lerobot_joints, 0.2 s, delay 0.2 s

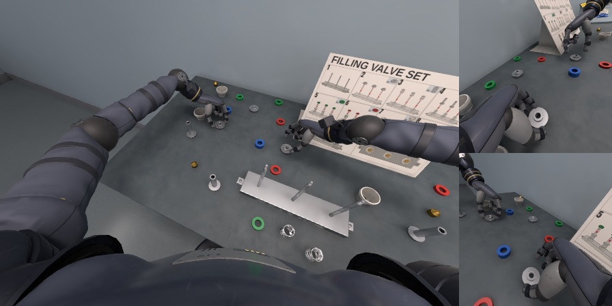R joints 104 69 -124 121 66 -26 63, 485 -195 46, -8 44 -89, 99 17 0, 36, tips 15 11 124, 15 82 125, 6 43 74, -10 40 66, -22 39 60. L joints 68 26 -70 59 110 -69 -29, 595 74 16, -40 -23 -89, -50 87 0, 24, tips 15 -20 124, 15 -73 125, 6 -44 71, -10 -40 64, -21 -39 58. Torso joints 685. Base. Camera 121 4 503, 55 3 -83, 6 -100 0
{"right_j1.pos": 103.7, "right_j2.pos": 68.8, "right_j3.pos": -124.0, "right_j4.pos": 120.6, "right_j5.pos": 66.2, "right_j6.pos": -26.4, "right_j7.pos": 63.1, "right_grip.pos": 38, "right_thumb_x.pos": 15.1, "right_thumb_y.pos": 11.5, "right_thumb_z.pos": 124.5, "right_index_x.pos": 15.4, "right_index_y.pos": 81.7, "right_index_z.pos": 125.2, "right_middle_x.pos": 6.2, "right_middle_y.pos": 43.4, "right_middle_z.pos": 74.1, "right_ring_x.pos": -9.7, "right_ring_y.pos": 40.4, "right_ring_z.pos": 66.2, "right_little_x.pos": -21.5, "right_little_y.pos": 39.1, "right_little_z.pos": 59.7, "left_j1.pos": 68.4, "left_j2.pos": 26.3, "left_j3.pos": -70.2, "left_j4.pos": 59.4, "left_j5.pos": 109.9, "left_j6.pos": -69.2, "left_j7.pos": -29.2, "left_grip.pos": 25, "left_thumb_x.pos": 14.9, "left_thumb_y.pos": -19.5, "left_thumb_z.pos": 124.3, "left_index_x.pos": 15.1, "left_index_y.pos": -73.0, "left_index_z.pos": 125.3, "left_middle_x.pos": 6.1, "left_middle_y.pos": -43.6, "left_middle_z.pos": 71.4, "left_ring_x.pos": -9.8, "left_ring_y.pos": -40.3, "left_ring_z.pos": 63.7, "left_little_x.pos": -20.9, "left_little_y.pos": -39.3, "left_little_z.pos": 57.6, "t1.pos": 684.6, "forward.pos": 0.0, "left.pos": 0.0, "turn_left.pos": 0.0}

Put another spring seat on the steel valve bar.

{"right_j1.pos": 103.7, "right_j2.pos": 68.8, "right_j3.pos": -124.0, "right_j4.pos": 120.6, "right_j5.pos": 66.2, "right_j6.pos": -26.4, "right_j7.pos": 63.1, "right_grip.pos": 38, "right_thumb_x.pos": 15.2, "right_thumb_y.pos": 12.0, "right_thumb_z.pos": 124.4, "right_index_x.pos": 15.4, "right_index_y.pos": 81.8, "right_index_z.pos": 125.2, "right_middle_x.pos": 6.2, "right_middle_y.pos": 43.4, "right_middle_z.pos": 74.2, "right_ring_x.pos": -9.7, "right_ring_y.pos": 40.6, "right_ring_z.pos": 66.1, "right_little_x.pos": -21.4, "right_little_y.pos": 39.1, "right_little_z.pos": 59.7, "left_j1.pos": 70.9, "left_j2.pos": 30.5, "left_j3.pos": -69.6, "left_j4.pos": 73.9, "left_j5.pos": 108.5, "left_j6.pos": -69.5, "left_j7.pos": -18.2, "left_grip.pos": 9, "left_thumb_x.pos": 16.1, "left_thumb_y.pos": -33.1, "left_thumb_z.pos": 121.4, "left_index_x.pos": 16.0, "left_index_y.pos": -59.0, "left_index_z.pos": 123.3, "left_middle_x.pos": 6.1, "left_middle_y.pos": -43.6, "left_middle_z.pos": 66.5, "left_ring_x.pos": -9.7, "left_ring_y.pos": -40.2, "left_ring_z.pos": 58.9, "left_little_x.pos": -19.9, "left_little_y.pos": -39.3, "left_little_z.pos": 54.6, "t1.pos": 684.7, "forward.pos": 0.0, "left.pos": 0.0, "turn_left.pos": 0.0}
